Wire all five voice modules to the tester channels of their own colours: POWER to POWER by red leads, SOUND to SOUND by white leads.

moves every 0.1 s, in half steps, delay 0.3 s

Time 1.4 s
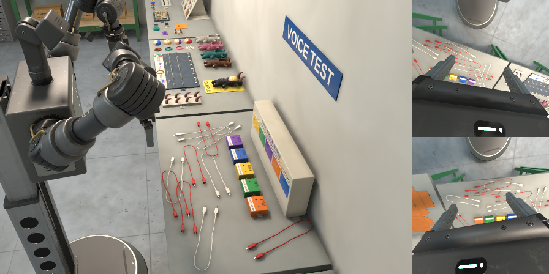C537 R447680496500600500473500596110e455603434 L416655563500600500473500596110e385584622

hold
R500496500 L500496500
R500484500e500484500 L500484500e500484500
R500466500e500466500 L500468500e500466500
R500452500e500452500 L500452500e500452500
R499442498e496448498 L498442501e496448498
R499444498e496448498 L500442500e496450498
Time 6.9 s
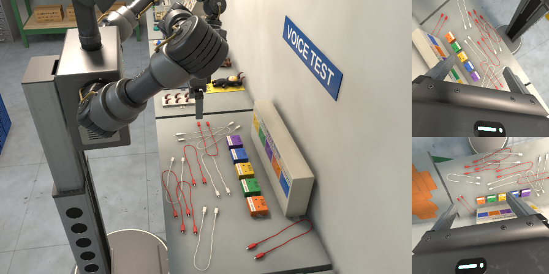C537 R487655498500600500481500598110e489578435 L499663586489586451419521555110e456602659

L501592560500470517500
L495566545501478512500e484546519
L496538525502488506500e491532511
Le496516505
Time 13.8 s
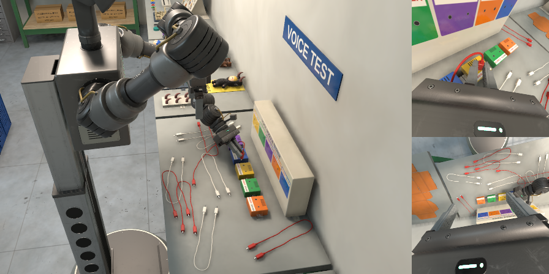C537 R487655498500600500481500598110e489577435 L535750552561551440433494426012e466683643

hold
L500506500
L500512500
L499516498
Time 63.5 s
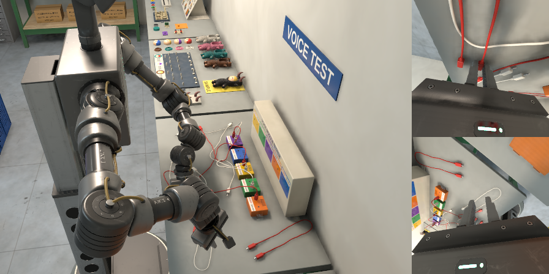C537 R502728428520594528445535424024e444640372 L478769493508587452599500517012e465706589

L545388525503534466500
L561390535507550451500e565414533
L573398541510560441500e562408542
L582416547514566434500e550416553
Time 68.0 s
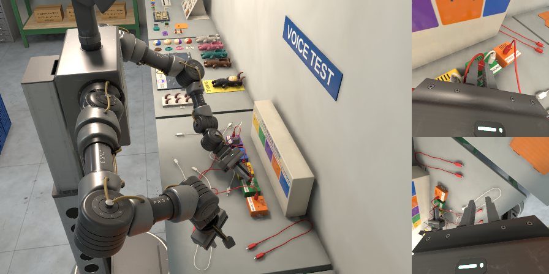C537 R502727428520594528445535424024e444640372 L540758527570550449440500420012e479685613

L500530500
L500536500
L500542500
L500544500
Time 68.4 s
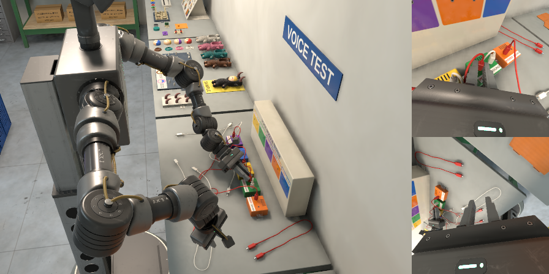C537 R502727428521594528445535424024e444639372 L540758527570548448441500420012e478686613

L500540500
L500522500
L500504500
L500500500
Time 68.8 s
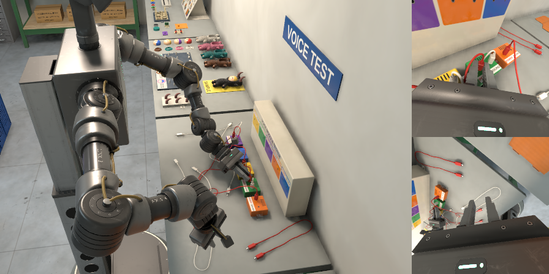C537 R501727428521594528445535424024e444639372 L540758527572546447441500419012e477688612

hold
hold
hold
hold
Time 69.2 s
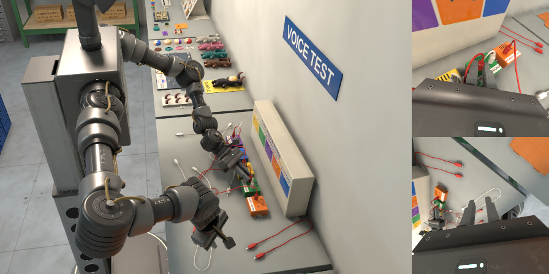C537 R503728428520594528445535424024e444640372 L540758527570550448440500420012e479686614

L500508500
L500516500
L500524500
L500532500
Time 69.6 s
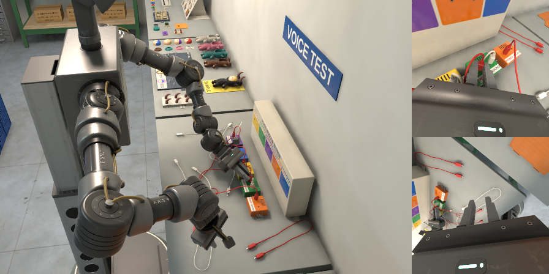C537 R502727428520594528445535424024e444640372 L540758527570550448440500420012e479686613

L500540500
L500546500
L500546500
L500542500
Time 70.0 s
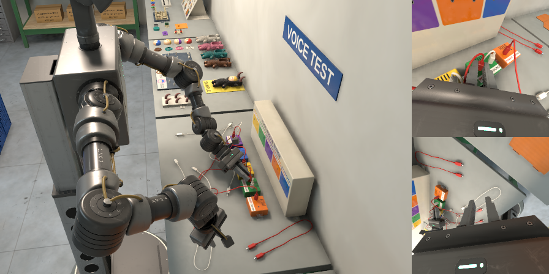C537 R501727428521594528445535424024e444639372 L540758527571547448441500419012e478687613

L500522500
L500502500
L500498500e512478504
hold
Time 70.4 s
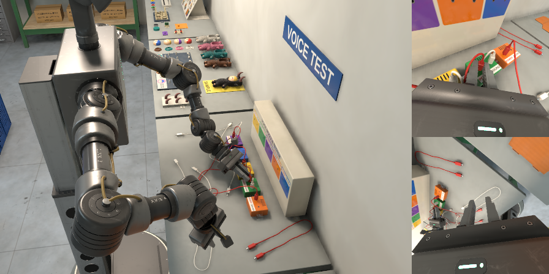C537 R501727428521594528445535424024e444640372 L540758527572545448441501419012e477688612

hold
hold
hold
L500496500
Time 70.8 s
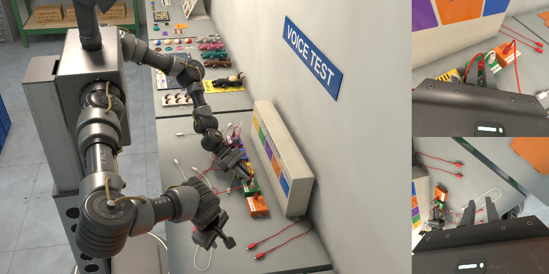C537 R503728428520594528445535424024e444640372 L540758526570550448440500420012e479685613

hold
hold
L498488501
L498480501
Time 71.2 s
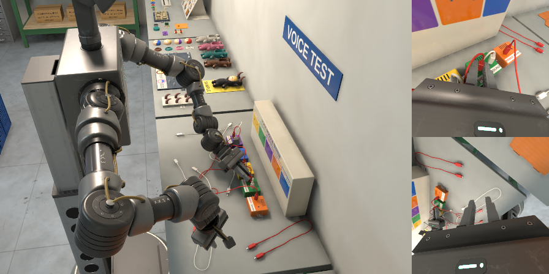C537 R502728428520594528445535424024e444639372 L540758526570550449440500420012e479685613

L498472501
L498466501
hold
hold
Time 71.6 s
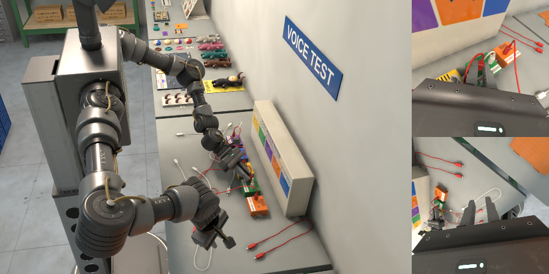C537 R503728428520594528445535424024e444640372 L540758526569551449440500420012e479684614

hold
L502502499
hold
hold
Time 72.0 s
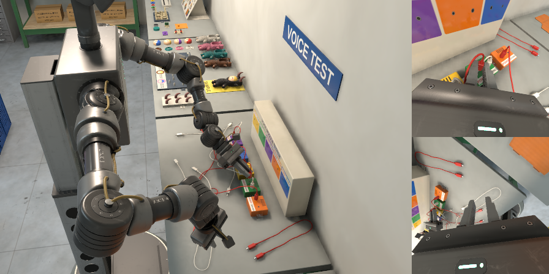C537 R502727428521594528445535424024e444639372 L540753527570550448440500420012e480682615

L488500501
L476504497
L465506495
L462504495
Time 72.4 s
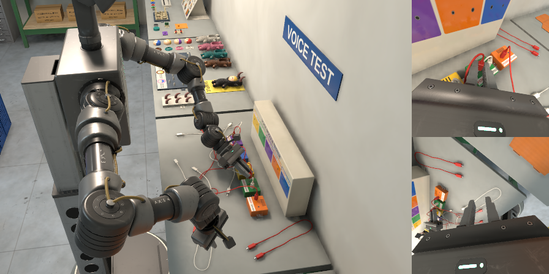C537 R502728428520594528445535424024e444639372 L540753526569550448440500420012e480682615

L473502497
L486502498
hold
hold
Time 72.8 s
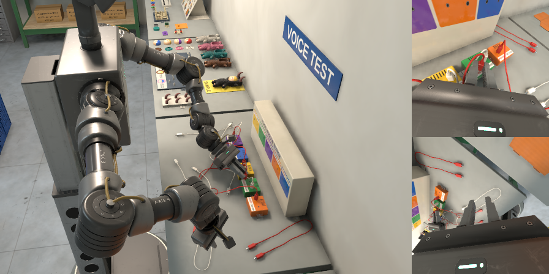C537 R502728428520594528445535424024e444639372 L534754526569550448440500420012e479684616

hold
L513504501
L523508501
L531508502
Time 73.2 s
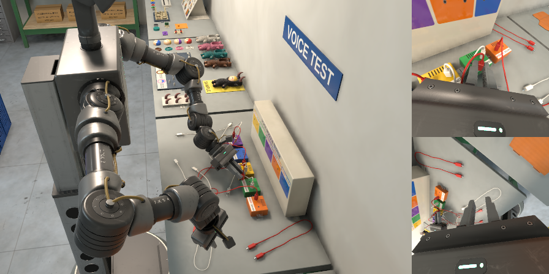C537 R502728428520594528445535424024e444639372 L532754525569550448440500420012e478684616

L532504504
L535500507
L533498509
L526498506
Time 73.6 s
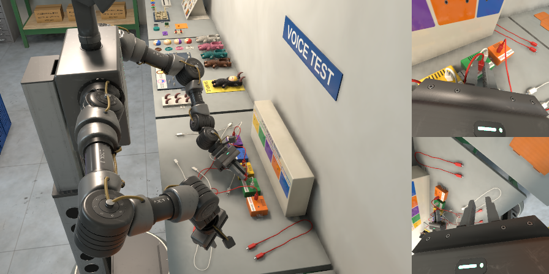C537 R502728428520594528445535424024e444639372 L536755525569550448440500420012e479684615

L514498502
L496500501
L480500499
L480500499
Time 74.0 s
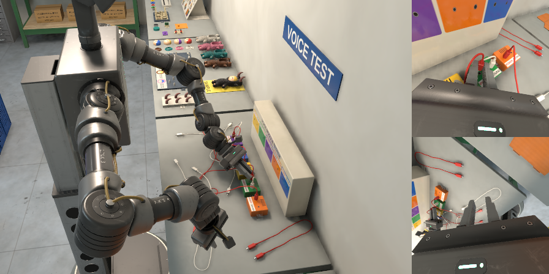C537 R502728428520594528445535424024e444639372 L542755527569550448440500420012e480684614

hold
hold
L500500500
hold
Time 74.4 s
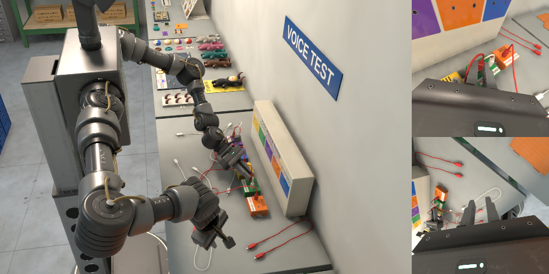C537 R502728428520594528445535424024e444639372 L540755526569550448440500420012e479684614

L498504501
L498510501
L498518501
L500522500e498510487
L500528500
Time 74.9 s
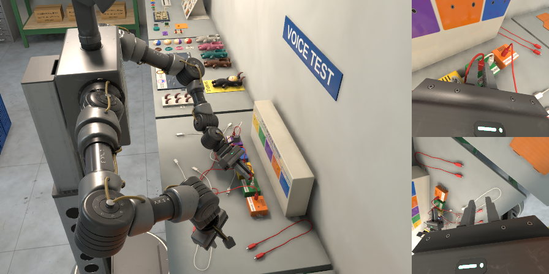C537 R502728428520594528445535424024e444639372 L540756527569550448440500420012e479684615

L500534500
L500536500
L500530500
L500520500
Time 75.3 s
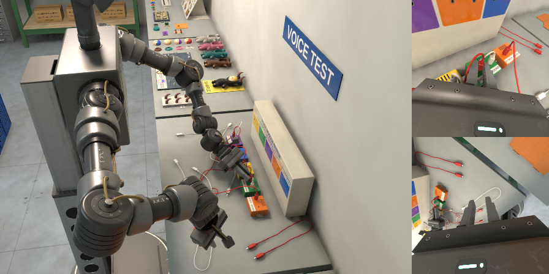C537 R502727428521594528445535424024e444639372 L540758527570548448441500420012e478686613

L500504500
L500496500
hold
hold
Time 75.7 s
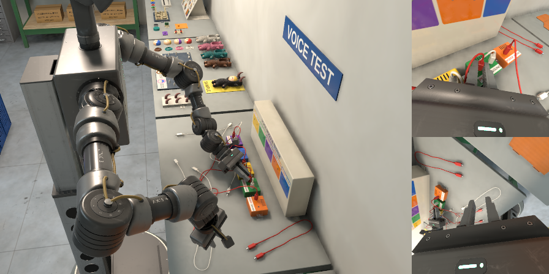C537 R502727428521594528445535424024e444639372 L540759527571548448441500420012e478687612

hold
hold
L498496501500500500512
hold
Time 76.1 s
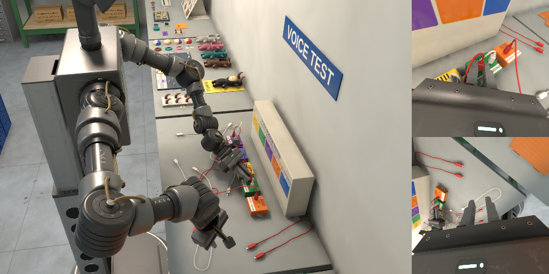C537 R502728428520594528445535424024e444640372 L540758527569550448440500420012e479685613

hold
hold
R499502506498502501500 L496498505
R491508536501504504500 L476482522
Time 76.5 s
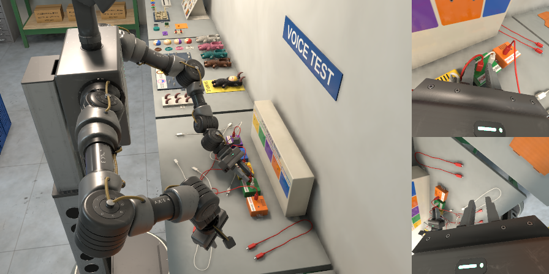C537 R502728428520594528445535424024e444639372 L540758526569550448440500420024e479685613

R481514570503504508500 L452460544496496505500
R470518602505506511500 L436444572482484527500e487456602
R465520620506508513500e585538530 L431434593467470548500e475444623
R462520627505510514500 L432438605461462559500e462440627
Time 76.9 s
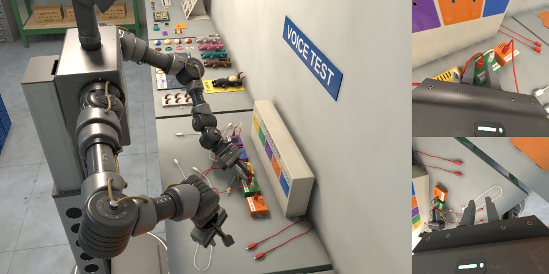C537 R501729432519594528443534425024e446640373 L537756529569550449441500420024e479684615

R464520629506508515500 L431444610462460561500e453436621
R462522627506508515500 L433452613466460559500e448434610
R462524627506510515500 L431458617467458558500e442430605
R462524627505510514500 L432466619469456556500e436430597
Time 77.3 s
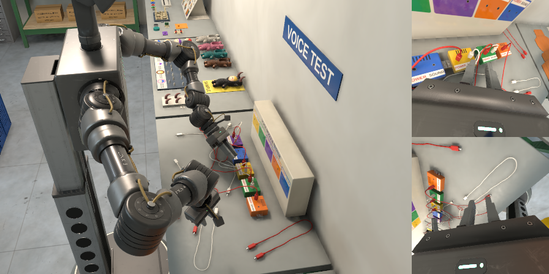C537 R495732452514594531437532429024e461647378 L525745544564559450458472414024e474675638

R461524628506510515500 L429470621472452557500
R462524627506508515500 L430476623476452556500
R462526627505508514500 L429480624478450555500
R462526627505508514500 L430484623479450554500e410442566
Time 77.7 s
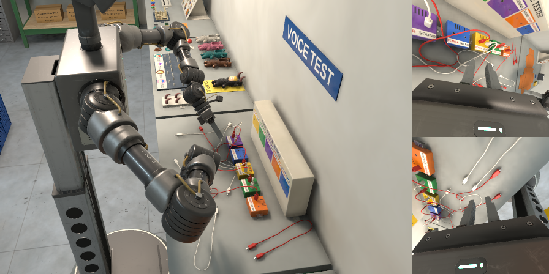C537 R488737477506594534430528435024e484658394 L512736567553570452499444417024e463662659

R461528625503508515500 L429488624480448555500e407446559
R463528624503508515500 L430490623483444556500e408452550
R464528626505510514500 L429494624486440556500e407464541
R463528624505510514500 L429498624489438557500e415468533
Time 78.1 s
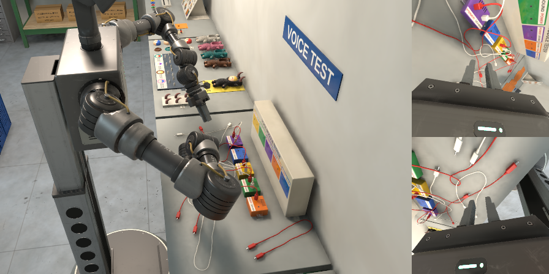C537 R480743506498593537423522440024e501669419 L497732594539581456552441438024e446650674

R463530624504508517500 L430502623490434559500e424474524
R463532624504508517500 L432510619493428559500
R467530624504510517500 L441514608496428557500
R466534617504510517500 L455522581499438550500
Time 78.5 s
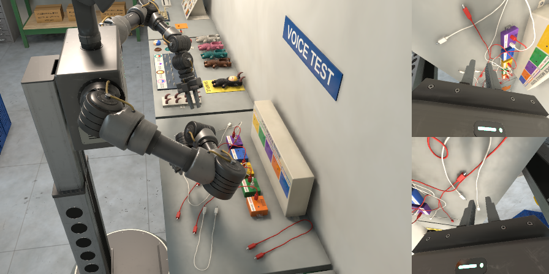C537 R473749531491591539417515446024e507679445 L483731618524589460589463472024e427642683

R470534607504510517500 L471522550502454538500
R476538583504508517500 L487518524502474523500
R483536559502508513500
R492524530
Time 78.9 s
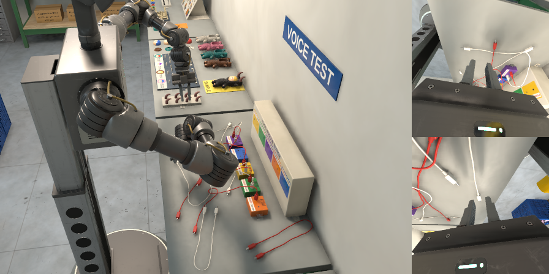C537 R466755555483589542413506451024e504688467 L472733637509593465599497515024e417640686

R498508511501502502500
hold
hold
hold
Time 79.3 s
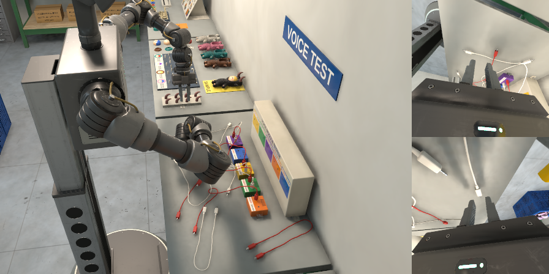C537 R463761565478587544411500455024e499694477 L471735638505594466597503523024e419641685

hold
R500518497501500502500e500506493
R501536494
R503542493503498500500
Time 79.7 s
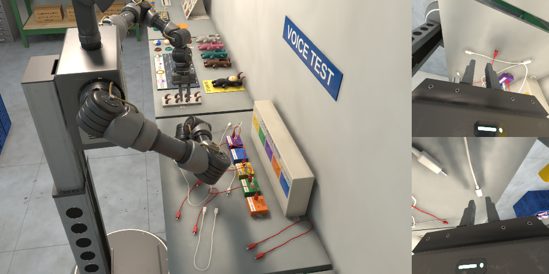C537 R463761565478587544411500455024e499695476 L471735638505594466597503523024e419641685

R500532497503498500476
R500518500
hold
hold
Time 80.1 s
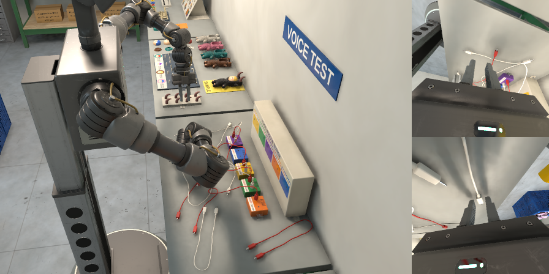C537 R463767565477586545411500455024e498697475 L471735638505594466597503523024e419641685

R500500500
hold
R503494498
R510466490
R521432478501498494500
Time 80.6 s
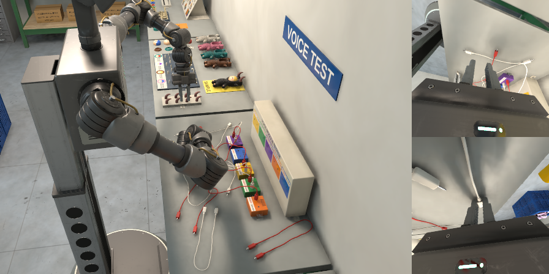C537 R463769565477586546411500454012e497698474 L471735638505594466597503523024e419641685

R539412455503486476500
R557410435506472457500
R571420418507464444500
R579434407506460439500e538424422
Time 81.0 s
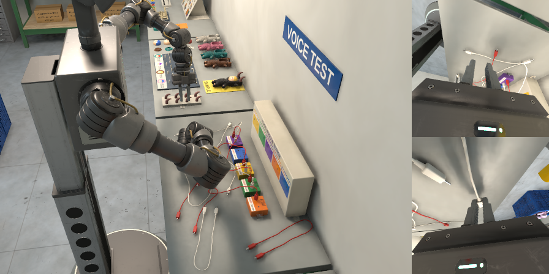C537 R464764564477586546411500455012e499695472 L471735638505594466597503523024e419641685

R586448403502460437500
R589460400498458435500
R592470401495460435500
R593478403491462435500
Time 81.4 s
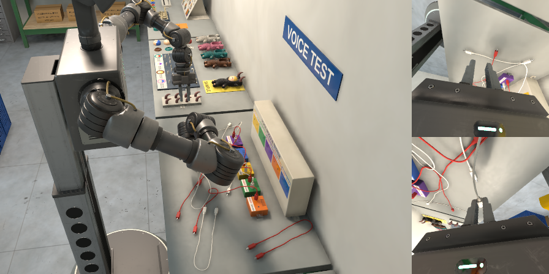C537 R478746548498588547429531438012e508680460 L471735638505594466597503522024e419641685

R597486405489462436500
R591492411487464440500
R590498416486468442500e423520371
R589502422484470443500
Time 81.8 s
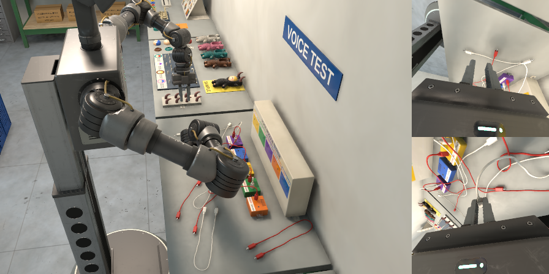C537 R496740529523585547468553421012e508673439 L471735638505594466597503522024e419641685

R593508427481472442500
R597514429477472440500e422524425
R599520432476472439500e439520448
R603530437472472436500
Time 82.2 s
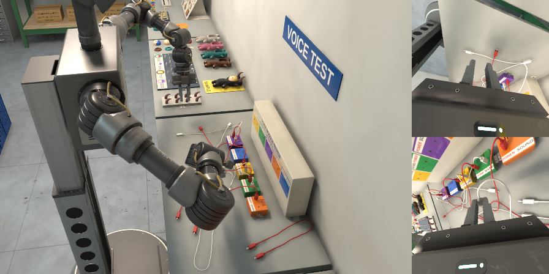C537 R514739512544576547507549413012e494676414 L471735638505594466597503523024e419641685

R598540445471476438500
R578544462474482450500
R551544479482488464500
R525528494491494480500
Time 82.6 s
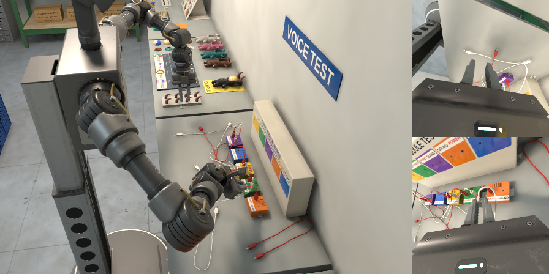C537 R533743498563563546540525412012e482680403 L471735638505594466597503523024e419641685

hold
hold
hold
hold
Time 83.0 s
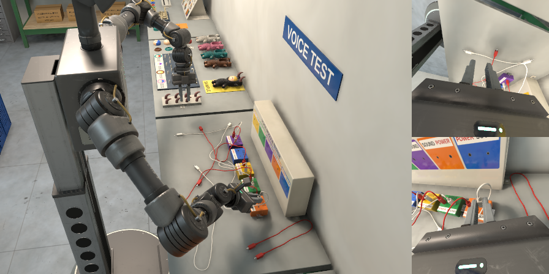C537 R545751492574550544551500414012e479687405 L471735638505594466597503523024e419641685

R500502500500502500500
R499510491500512500500
R496516483500526503500
R494514477500534503500
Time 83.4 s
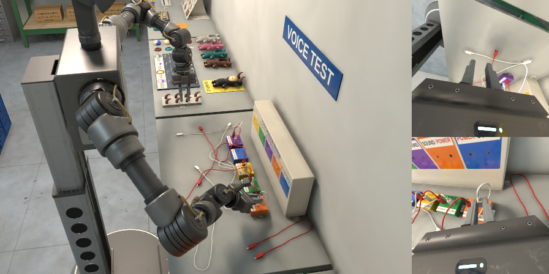C537 R545751493575550544551500414012e479687405 L471735638505594466597503523024e419641685

R495504476498536501500
R500500476499538498500
R502500482500538497500
R502500499500536497500
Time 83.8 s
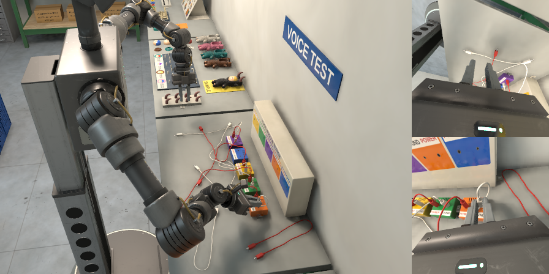C537 R544753489580551531536500407012e477692408 L471735638505594466597503522024e419641685

R503500518500534500500e511552581
R504500534500534500500e520554604
R504500537499532498500
R501500526499520498500
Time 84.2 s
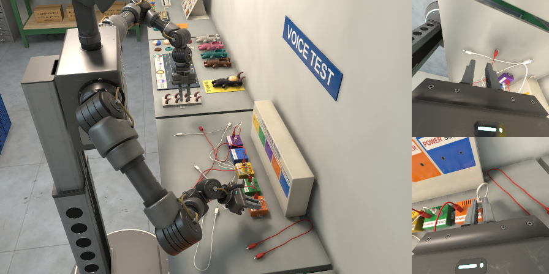C537 R544753487586550511512500401012e476700415 L471735638505594466597503523024e419641685

hold
hold
R502500499
hold
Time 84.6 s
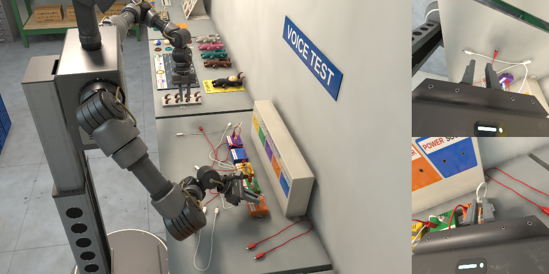C537 R545753493586550495495500400012e479709433 L471735639505594466597503523024e419641685

hold
R503478500500490500500
R504458499501480502500
R506444498501472502500 L499498498
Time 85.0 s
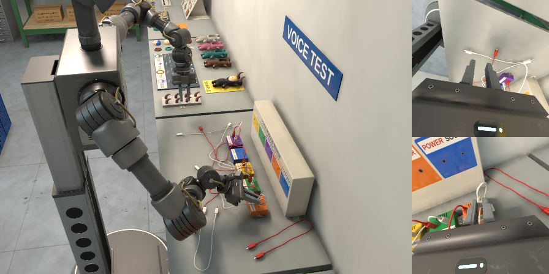C537 R545753493586550495495500400012e479709434 L471735638505594466597503523024e419641685

R504444499501470502500
R503446500500472500500
R502452503502474499500
R501470502502484499500
